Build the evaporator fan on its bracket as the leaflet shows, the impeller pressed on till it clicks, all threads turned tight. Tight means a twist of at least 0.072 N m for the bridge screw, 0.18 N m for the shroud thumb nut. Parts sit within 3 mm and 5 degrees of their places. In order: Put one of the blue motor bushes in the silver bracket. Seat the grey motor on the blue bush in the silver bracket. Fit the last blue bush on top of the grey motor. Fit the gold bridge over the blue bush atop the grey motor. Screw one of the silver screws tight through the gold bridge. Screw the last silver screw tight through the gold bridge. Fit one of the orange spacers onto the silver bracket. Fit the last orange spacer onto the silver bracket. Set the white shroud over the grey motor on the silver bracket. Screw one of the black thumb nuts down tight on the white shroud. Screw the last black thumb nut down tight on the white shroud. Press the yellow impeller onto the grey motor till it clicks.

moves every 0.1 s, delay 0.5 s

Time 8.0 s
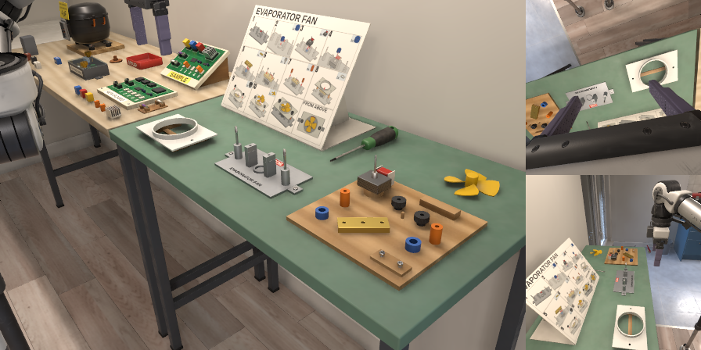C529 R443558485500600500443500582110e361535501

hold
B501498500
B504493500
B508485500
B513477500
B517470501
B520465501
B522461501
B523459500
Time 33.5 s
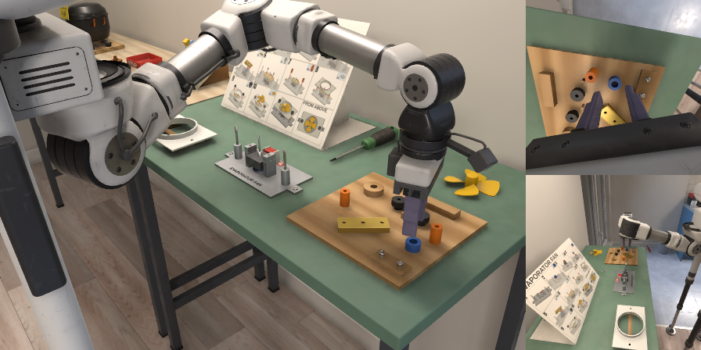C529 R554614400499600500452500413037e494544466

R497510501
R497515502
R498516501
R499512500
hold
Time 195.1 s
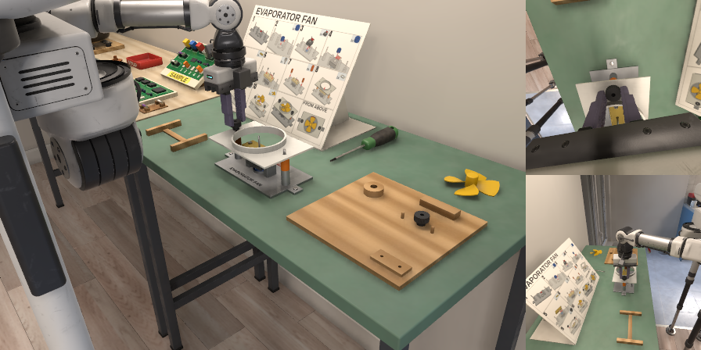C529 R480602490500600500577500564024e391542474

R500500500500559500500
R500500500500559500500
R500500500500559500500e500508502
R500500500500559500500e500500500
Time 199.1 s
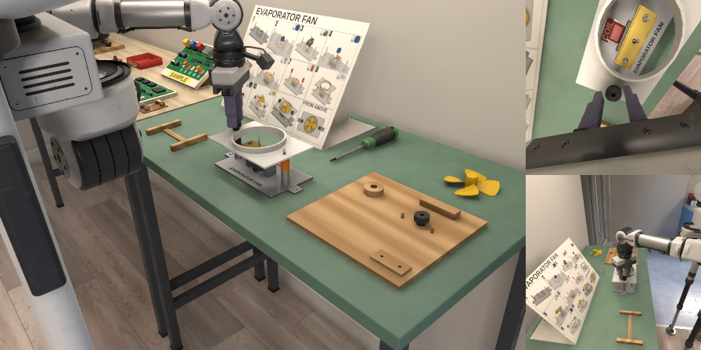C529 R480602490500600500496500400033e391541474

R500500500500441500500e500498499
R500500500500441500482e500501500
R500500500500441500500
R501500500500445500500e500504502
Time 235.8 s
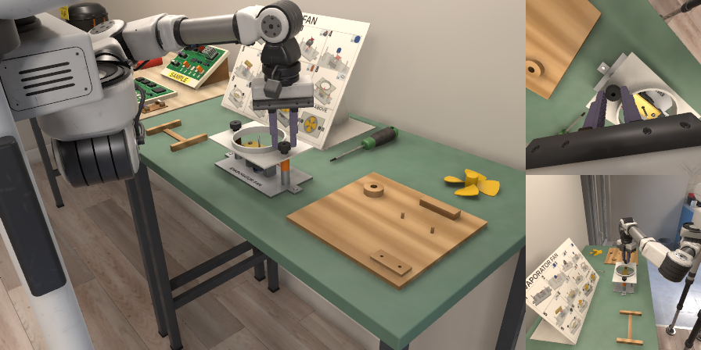C529 R505602458500600500402500519024e422557490

R500500500500556499500
R500500500500536500500
R500500500500515500500
hold
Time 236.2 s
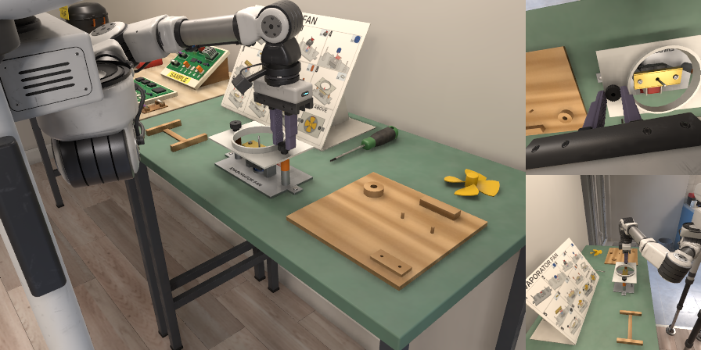C529 R505602458500600500448500585024e422558490

R500500500500496500500
R500500500500476500500
R500500500500455500500
R500500500500444500500e495478495
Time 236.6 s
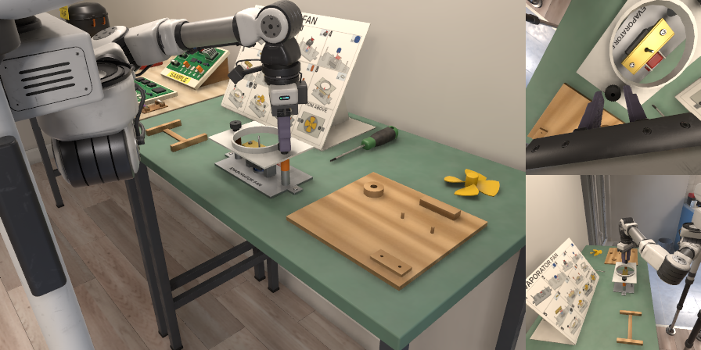C529 R506602458500600500498500600033e423560490

R500500500500442500500
R500500500500441500500
R500500500500441500500
R500500500500441500500
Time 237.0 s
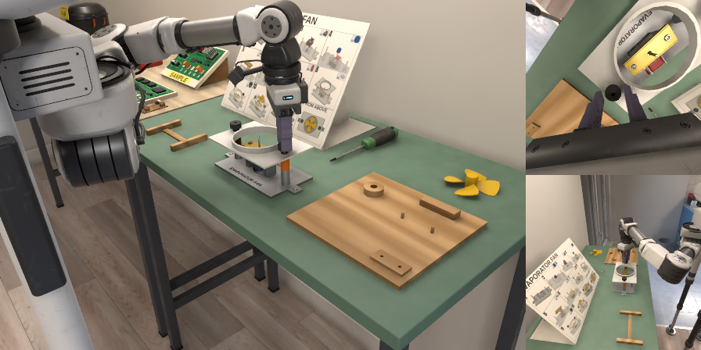C529 R506602458500600500468500595033e422557490

R500499500500441500500
R500499500500441499500e497485494
R500500500500441499500e497493497
R500501500499441500500e499501500
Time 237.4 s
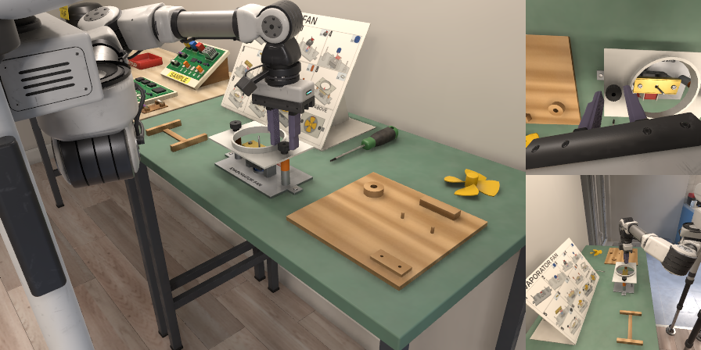C529 R506602458500600500409500541033e420548488

R500500500499440500500e500500500
R500500500500440500500e500502501
R500499500500441500500e500500500
R500500500500441500500e500496498
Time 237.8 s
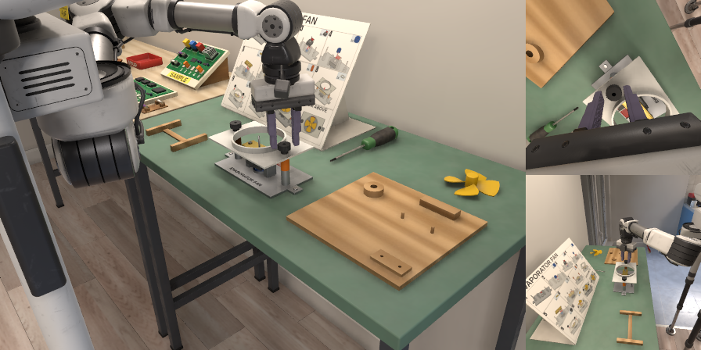C529 R506602458500600500408500460033e419542485

R500500500500441500500e500498499
R500500500500441500500e500498499
R500500500500441500500e500502501
R500500500500441500500e500499500
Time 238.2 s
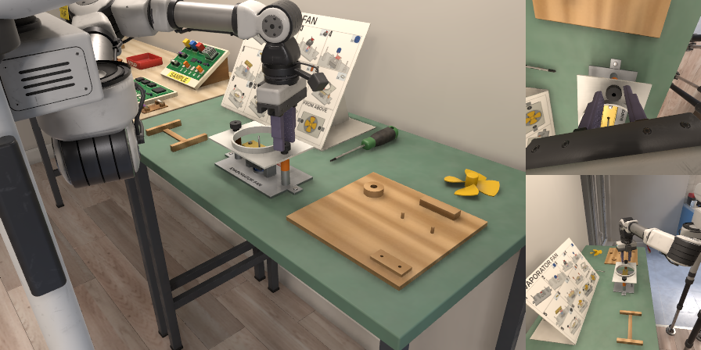C529 R505602458500600500468500405033e419542486

R500500500500441500482e500503501
R500500500500441500500e500500500
R500500500500444500500e499505502
R500500500500464500500
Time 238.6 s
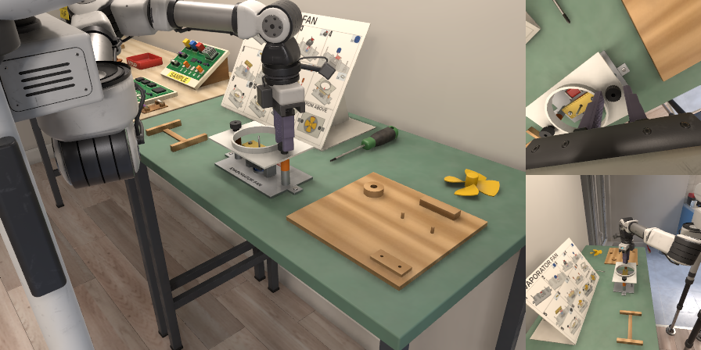C529 R506602458500600500549500413033e419541485

R500500500500485500500
hold
hold
hold
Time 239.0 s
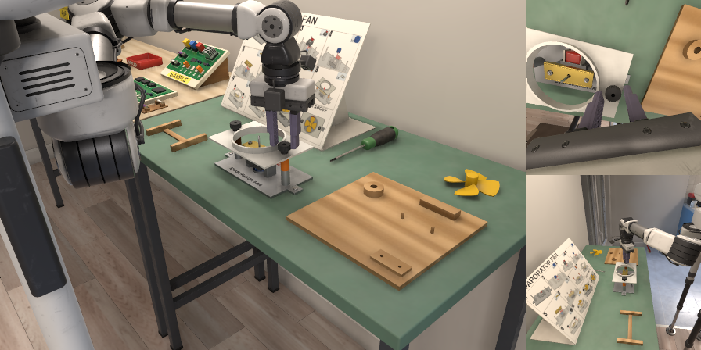C529 R506602458500600500597500476033e419542485

hold
R500500500500523500500
R500500500500547500500
R500500500500559500500e503527509
R500500500500559500500
R500500500500559500500
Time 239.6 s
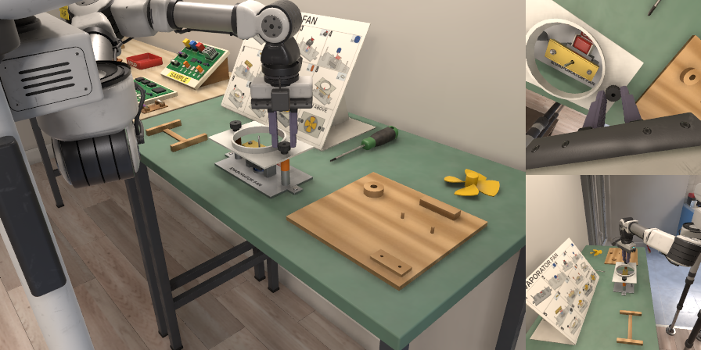C529 R505602458500600500599500489024e419542485

R500501500500559500500
R500501500500559500500
R500501500500559500500e502505501
R500501500500559500500
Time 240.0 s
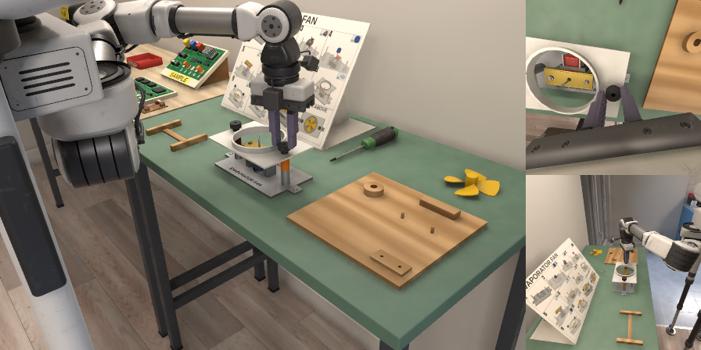C529 R505602458500600500574500433024e420551488

R500501500500559500500e500504501
R500501500500559500500e499498500
R500501500500559500500
R500501500500559499500e499499499
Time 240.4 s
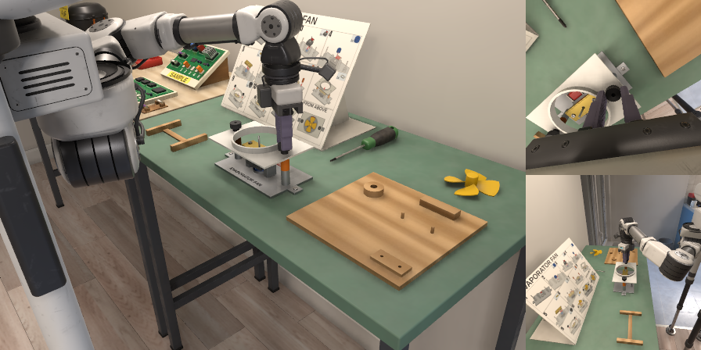C529 R505602458500600499501499400024e422557490

R500501501500560499500e499500499
R500501500500560500500e500500500
R500500501501559500500e499498500
R501501500501559499500e500501500
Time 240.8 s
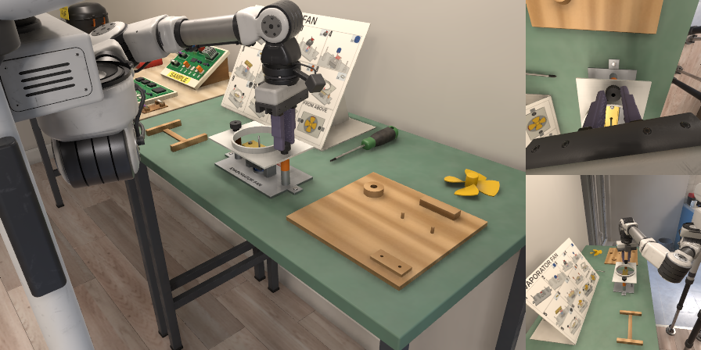C529 R505602458500600499427499432024e422558490

R501501500500559499500e499497499
R501501500500559500500e500499500
R501501500500559500510
R501501500500560499509
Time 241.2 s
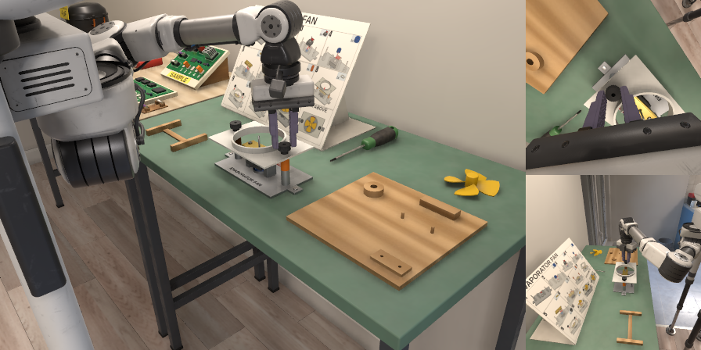C529 R505602458500600499400500509024e422558490

R501501500500556499500
R501501500500536500500
R501500500500515500500
R500500500
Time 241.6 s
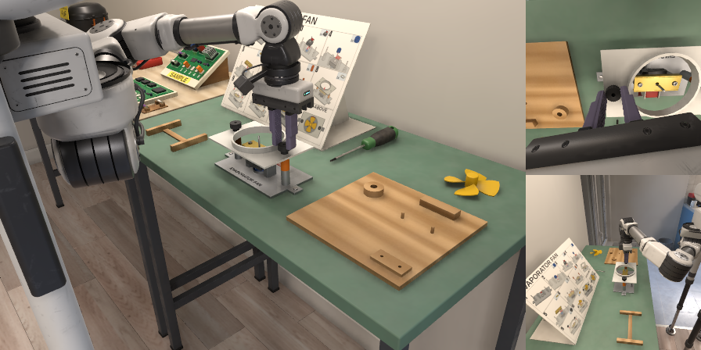C529 R505602458500600500439500579024e422558490

R500500500500496499500e498492498
R500500500500476500500e492472495
R500500500500455500500
R499499500500444500500e493471493
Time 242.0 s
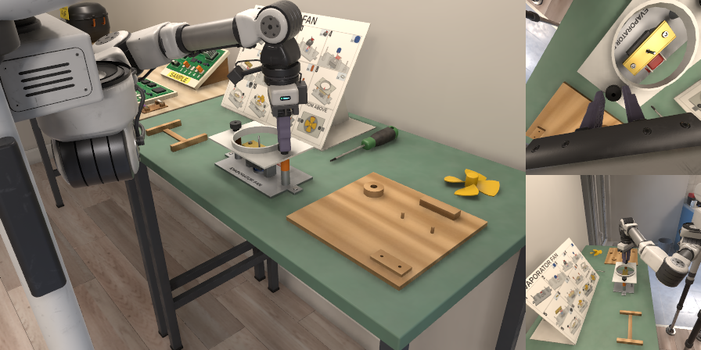C529 R506602458500600500498500600033e424563491

R500500500500442500500
R500500500500441500500e497483495
R500500500500440500500
R500500500499441499500
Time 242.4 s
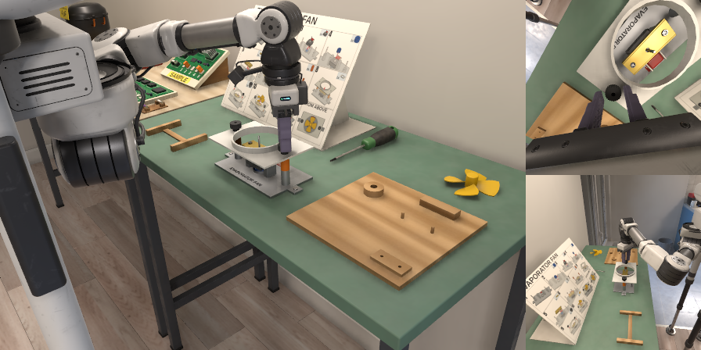C529 R506602458500600500477500597033e422555489

R500499500500441499500
R500500500500441500500e498485495
R500500500500441500500e500497499
R500500500499441500500e500502501
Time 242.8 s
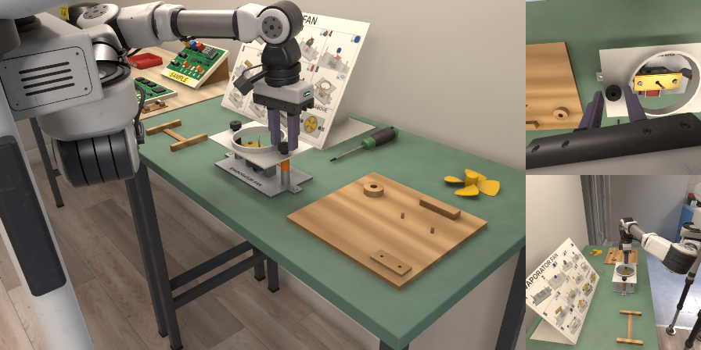C529 R506602458500600500413500550033e420547487

R500500500499441500500e499497499
R500500500500441500500e500499500
R500500500500441500500e500499499
R500500500500441500500e500503501
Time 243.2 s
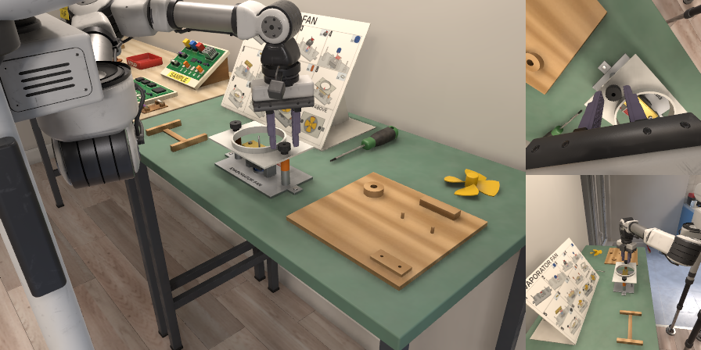C529 R505602458500600500405500469033e419542485

R500500500500440500500e500500500
R500500500500441500500e500503501
R500500500500441500500e500498499
R500500500500441500500e500502501
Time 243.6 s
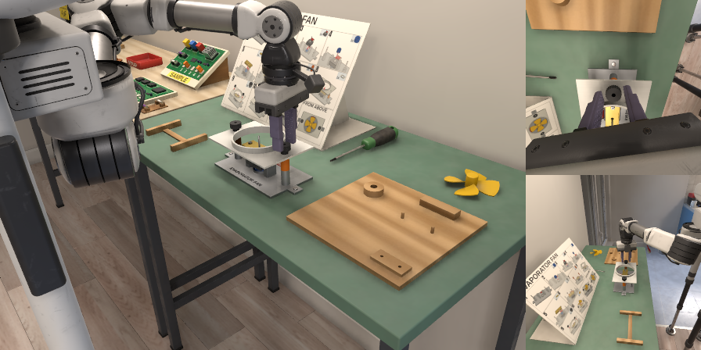C529 R505602458500600500458500409033e419541485

R500500500500441500482e500499500
R500500500500441500500e500503501
R500500500500444500500
R500500500500464500500
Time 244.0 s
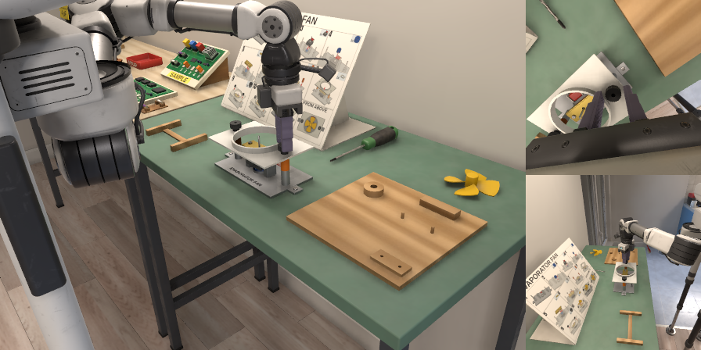C529 R505602458500600499539500408033e419542485

R500500500500485500500
hold
hold
hold
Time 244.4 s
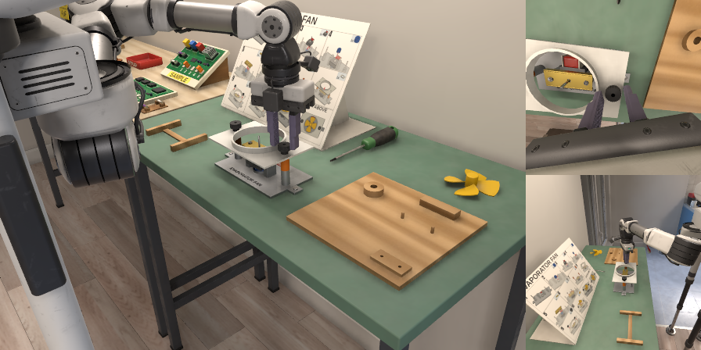C529 R505602458500600500594500467025e419541485

hold
R500500500500523500500e502513505
R500500500500546500500
R500500500500558500500
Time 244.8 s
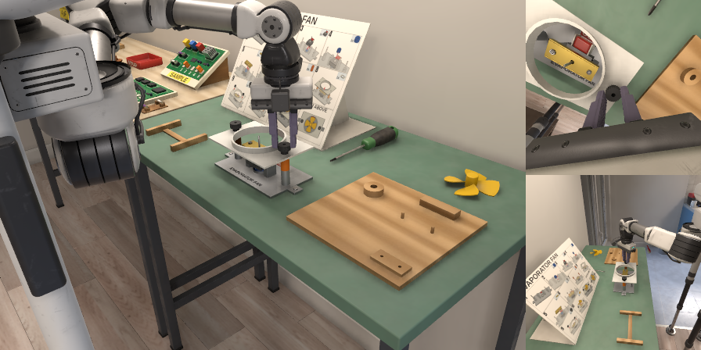C529 R505602458500600500599500489024e419540484

R500500500500559500500
R500500500500560500500
R500500500500559500500e505525507
R500500500500559500500
R500500500500559500500
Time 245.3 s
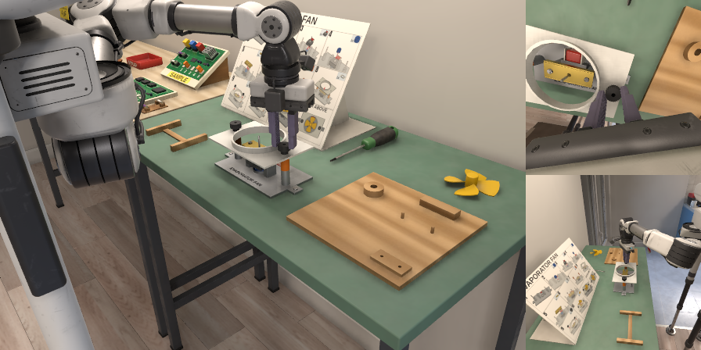C529 R505602458500600500581500442024e420546487

R500500500500559500500e501504501
R500500500500559500500e500500500
R500500500500559500500e500503501
R500500500500560500500e499499500
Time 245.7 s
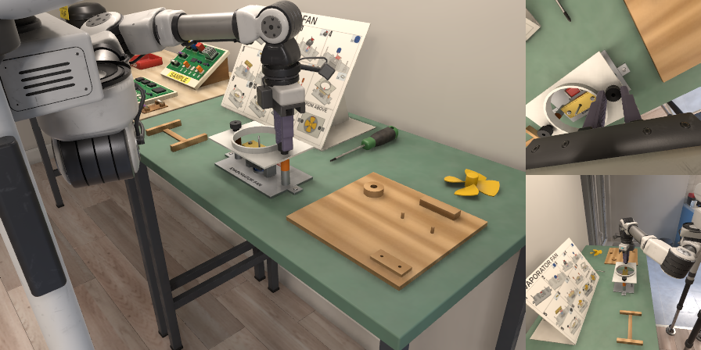C529 R505602458500600500511500401024e421556490

R500500500500560500500
R500500500500559499500e499499499
R500500500500559499500e498498499
R500500500500559500500
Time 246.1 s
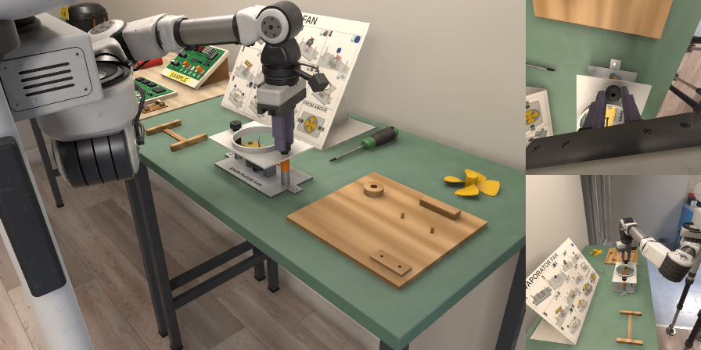C529 R505602458500600500434499425024e422558490

R501500500500559500500e501498500
R501500500500559499500
R501500500500559499500e498496499
R501500500500560499510e498497499
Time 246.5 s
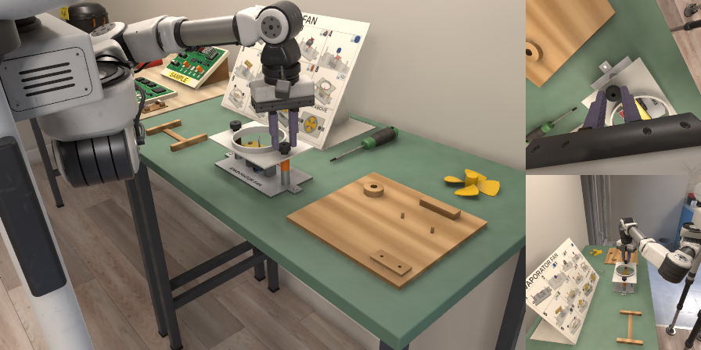C529 R505602458500600499400500498024e422557490

R501500500500560499509
R501500500500556500500
R501500500500536500500
hold
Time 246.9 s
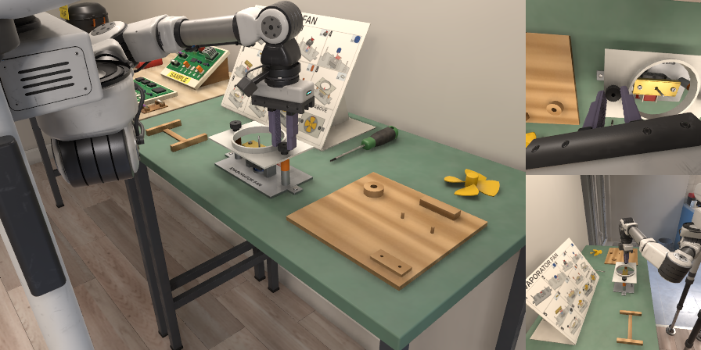C529 R505602458500600500431500572024e422558490

hold
R499500500500496500500
R500500500500477500500
R500500500500456500500
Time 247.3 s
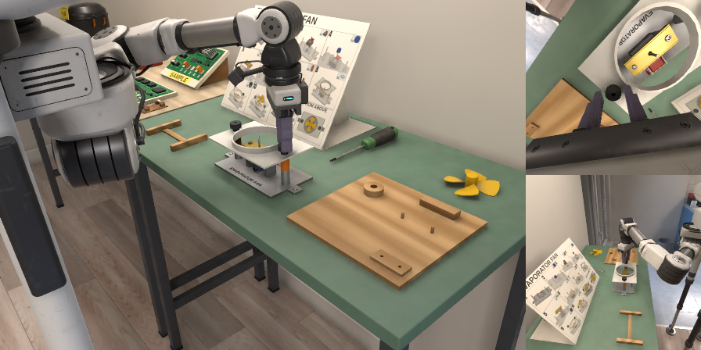C529 R506602458499600500496500600033e423561491

R500500500500444500500
R500500500500441500500
R500500500500441500500e495476494
R500500500500441499500
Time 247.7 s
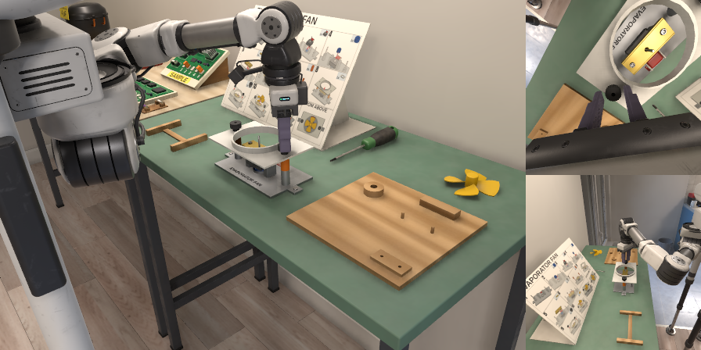C529 R506602458500600500486500599033e423560490

R500500500500441499500
R500500500500441500500
R500499500499441500500
R500500500500441500500e498491497
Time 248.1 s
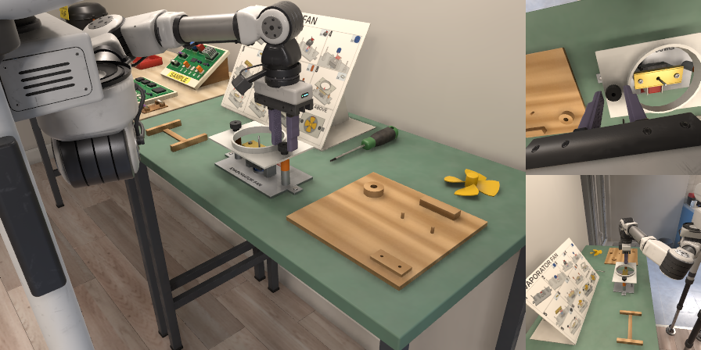C529 R506603458500600500419500559033e421552489

R500500500500441500500
R500500500500441500500e500503501
R500499500500440500500e499500500
R500500500500440499500e499506502
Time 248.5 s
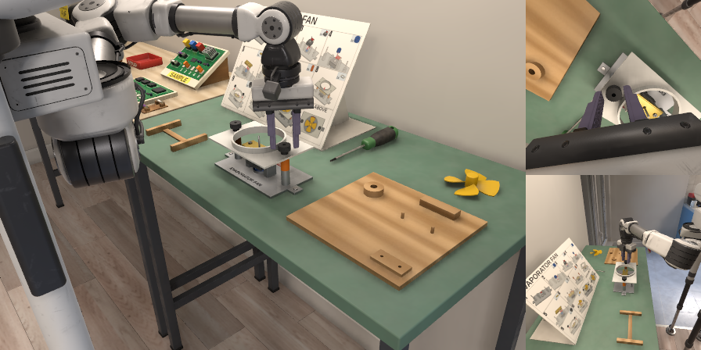C529 R506602458500600500402500480033e420543486

R500500500500441500500e499497499
R500500500500441500500e499500500
R500500500500441500500e499497499
R500500500500441500500e499502501
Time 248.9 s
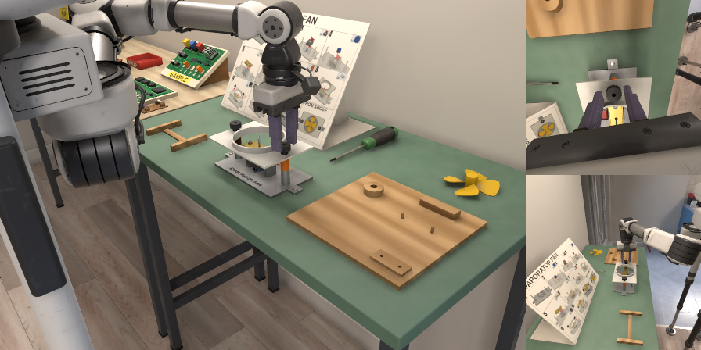C529 R505602458500600500449500414033e420542485

R500500500500441500500e499499500
R500500500500441500482e499498499
R500500500500441500500e500502501
R500500500500444500500e499504502
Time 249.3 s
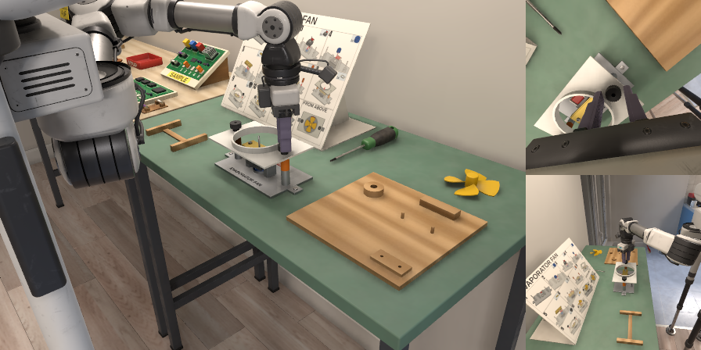C529 R506602458500600500530500405033e419542485

R500500500500464500500
R500500500500485500500
R500500500
hold
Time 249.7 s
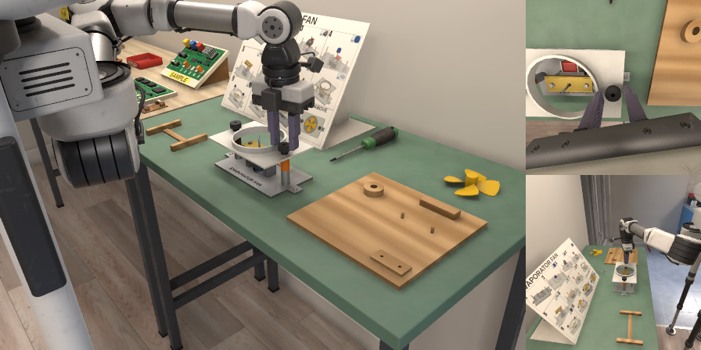C529 R505602458500600500590500457033e419542485

hold
hold
hold
R500500500500523500500
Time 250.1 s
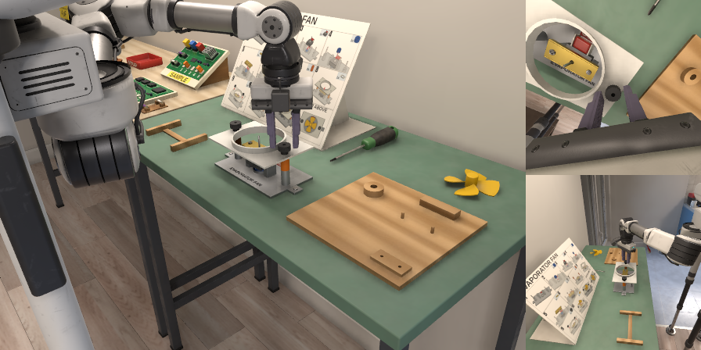C529 R505602458500600500599500489033e419542485

R500500500500546500500
R500500500500559500500
R500500500500559500500e504526508
R500500500500559500500
R500500500500559500500
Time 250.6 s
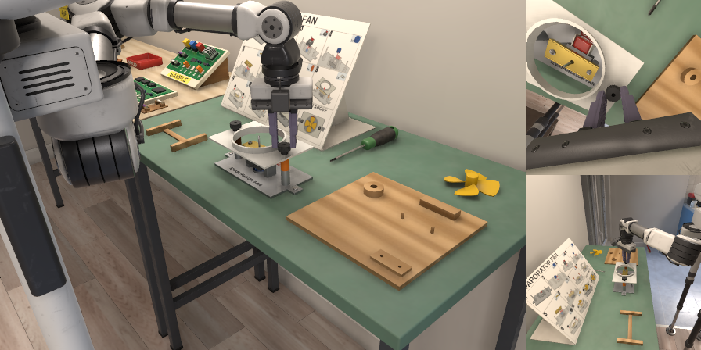C529 R505602458500600500599500487024e419543486

R500500500500559500500
R500500500500559500500e503509502
R500500500500559500500e500503501
R500500500500559500500
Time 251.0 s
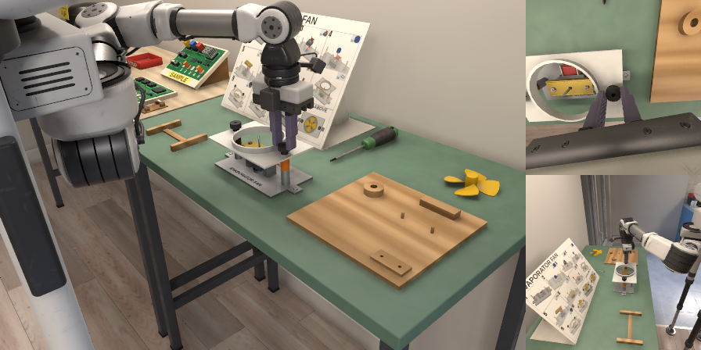C529 R505602458500600500559500419024e421553489

R500500500500560500500e499499500
R500500500500560500500e499499500
R500500500500559500500e500500500
R500500500500559500500e499499500
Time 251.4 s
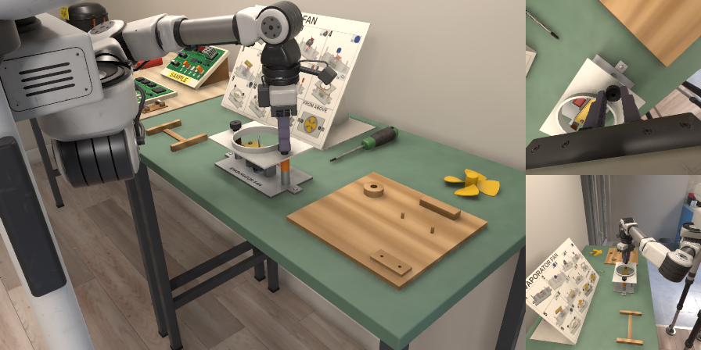C529 R505602458500600500480500402024e422557490

R500500500500559500500
R500500500500559500500e499499500
R501500500500559500500e499498500
R501500500500559500500
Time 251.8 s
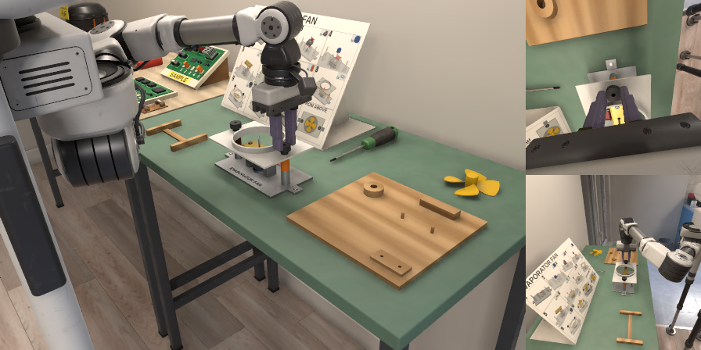C529 R505602458500600500414500449024e422558490

R501500500500560500500e499498500
R501500500500560499510e499498499
R501500500500559499509
R501500500500555500500
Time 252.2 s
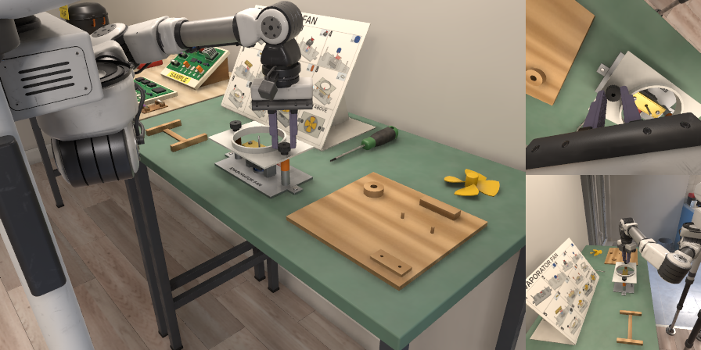C529 R505602458500600500404500529024e422558490

R500500500500536500500
R500500500500515500500
hold
R500501500500496500500
